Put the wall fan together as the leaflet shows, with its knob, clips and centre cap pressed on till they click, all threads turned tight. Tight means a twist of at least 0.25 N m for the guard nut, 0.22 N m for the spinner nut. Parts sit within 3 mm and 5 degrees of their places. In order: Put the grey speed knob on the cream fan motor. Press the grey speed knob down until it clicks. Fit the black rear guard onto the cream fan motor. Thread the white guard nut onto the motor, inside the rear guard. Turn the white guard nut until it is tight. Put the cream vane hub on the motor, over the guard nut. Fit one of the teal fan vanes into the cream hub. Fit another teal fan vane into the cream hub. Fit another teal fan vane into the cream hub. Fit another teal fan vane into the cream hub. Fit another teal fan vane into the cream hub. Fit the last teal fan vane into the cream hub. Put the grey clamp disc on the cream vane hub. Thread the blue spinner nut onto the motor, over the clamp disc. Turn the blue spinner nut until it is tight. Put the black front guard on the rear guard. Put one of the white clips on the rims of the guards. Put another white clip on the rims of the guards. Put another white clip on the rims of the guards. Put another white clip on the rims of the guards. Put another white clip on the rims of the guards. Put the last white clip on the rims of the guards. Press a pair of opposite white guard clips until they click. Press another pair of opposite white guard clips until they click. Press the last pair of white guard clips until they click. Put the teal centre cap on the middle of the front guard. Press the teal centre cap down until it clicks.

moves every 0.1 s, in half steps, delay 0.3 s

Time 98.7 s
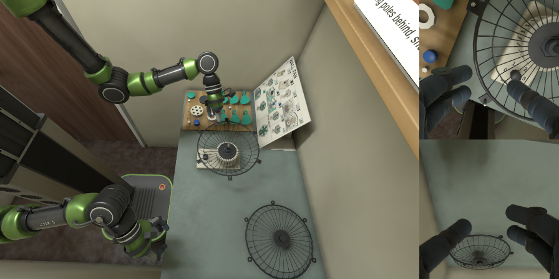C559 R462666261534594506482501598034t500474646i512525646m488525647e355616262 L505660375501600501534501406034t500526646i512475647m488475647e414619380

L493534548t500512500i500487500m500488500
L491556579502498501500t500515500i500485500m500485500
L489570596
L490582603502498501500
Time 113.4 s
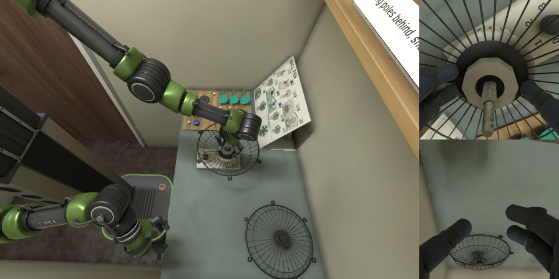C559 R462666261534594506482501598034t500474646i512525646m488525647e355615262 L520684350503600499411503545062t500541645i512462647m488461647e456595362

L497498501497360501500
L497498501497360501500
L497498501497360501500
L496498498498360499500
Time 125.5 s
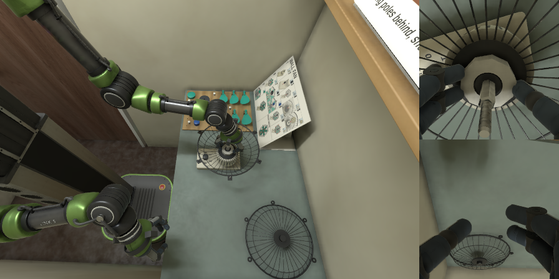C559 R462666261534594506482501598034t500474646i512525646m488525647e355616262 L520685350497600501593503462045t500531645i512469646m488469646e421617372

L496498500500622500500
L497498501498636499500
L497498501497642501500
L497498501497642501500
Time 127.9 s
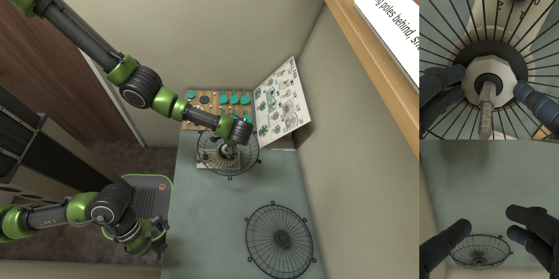C559 R462666261534594505482501598034t500474646i512525646m488525647e355616262 L520685350499600496493504600045t500531645i512469647m488469646e441607361

L496498498501644498500
L496498498499644497500
L498498499499634497500
L498498499500620496500
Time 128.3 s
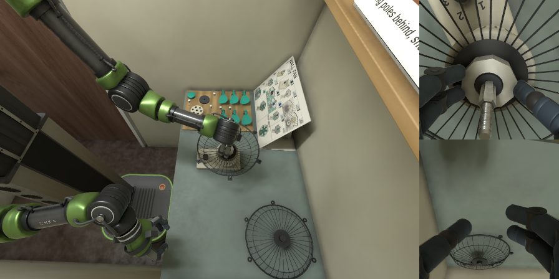C559 R462666261534594506482501598034t500474646i512525646m488525647e355615262 L520685350497600498565504576045t500531645i512469647m488470646e428614366

L498498499500592496500
L498498499499556497500
hold
L499498502498510499500
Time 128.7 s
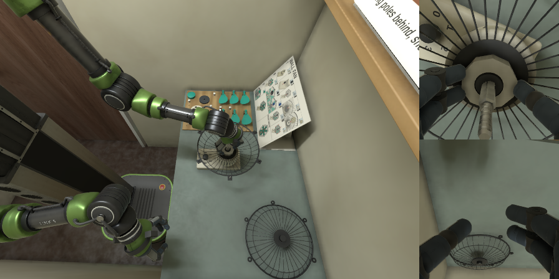C559 R462666261534594505482501598034t500474646i512525646m488525647e355615262 L520685350496600500599504514045t500531645i512470647m488470646e421617370

hold
hold
hold
L497498501500498500500t500483495i500513497m500512497
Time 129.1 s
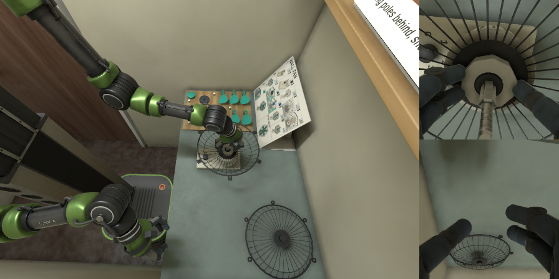C559 R462666261534594505482501598034t500474646i512525646m488525647e355616262 L520685350497600500600503497045t500531645i512469647m488470646e421617371

L497498501500492500500t500494499i500505499m500504499
L497498501500474500500t500501500i500499500m500499500
L497498501500452500500t500502500i500498500m500498500
L497498501500420500500t500503500i500497500m500497500
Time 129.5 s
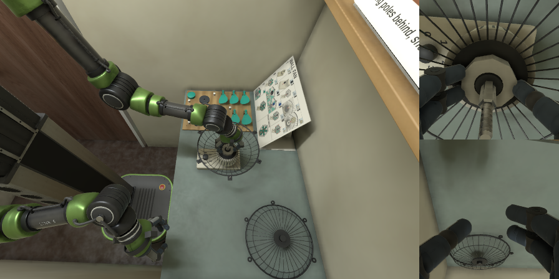C559 R462666261534594506482501598034t500474646i512525646m488525647e355616262 L520685350497600500600503498046t500532645i512469647m488469646e421617371

L497500501500394500500t500503500i500496500m500496500
L499500502500376500500t500506500i500494500m500494500
L499498502501368498500t500505500
L501496503503366499500
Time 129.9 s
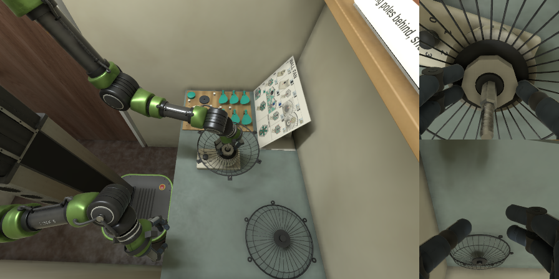C559 R462666261534594505482501598034t500474646i512525646m488525647e355616262 L520685350496600499594504534054t500537645i512466647m488466646e423616369

L499496502503364499500t500501500
L499496502503364499500
L499496502503366499500t500499500
L497496501502366501500
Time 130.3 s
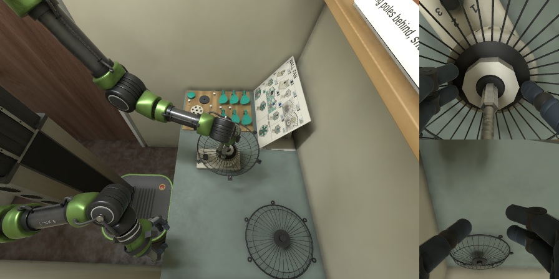C559 R462666261534594505482501598034t500474646i512525646m488525647e355616262 L520685350498600496548504588062t500541645i512462647m488461646e432612364

L497496501502368501500
L496496503501380503500
L496496503501398503500
L496496503501430503500
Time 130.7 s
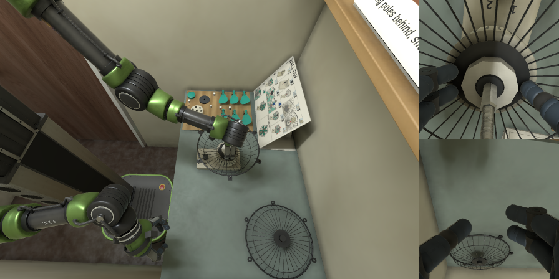C559 R462666261534594505482501598034t500474646i512525646m488525647e355616262 L520685350501600497475504597062t500540645i512461647m488461646e444604361

hold
hold
hold
hold
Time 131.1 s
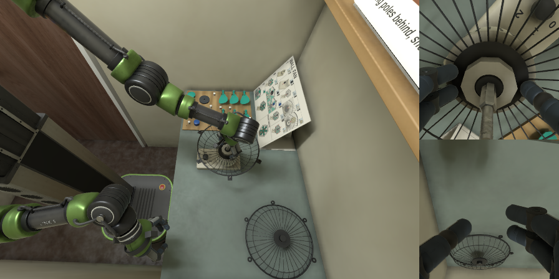C559 R462666261534594505482501598034t500474646i512525646m488525647e355615262 L520685350502600498435502576062t500540645i512461647m488461646e452598360

hold
Lt500495500i500505500m500505500
hold
Lt500495500i500505500m500505500
Lt500495500i500505500m500505500
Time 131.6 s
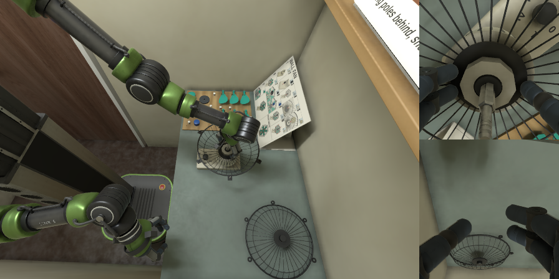C559 R462666261534594506482501598034t500474646i512525646m488525647e355615262 L519685350501600498434502575060t500539645i512462647m488462646e453597360

Lt500495500i500505500m500505500
Lt500495500i500501500m500505500
Lt500496499i500503499m500503499
Lt500488497i500510498m500509498
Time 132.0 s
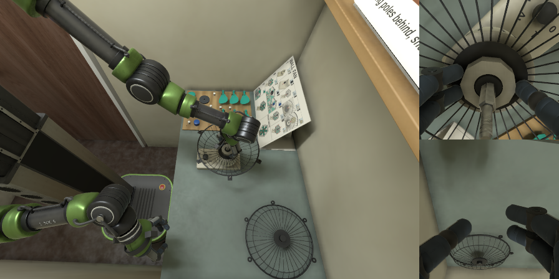C559 R462666261534594506482501598034t500474646i512525646m488525647e355615262 L520685350501600498434502575048t500533646i512467647m488468647e453597360

Lt500480494i500516496m500515496
Lt500479494i500518496m500517496
L499498502500508500500t500479494i500518496m500518496
L501498503499526497500
L501500503499550497500
L501500503498576499500
L501500503500590500500
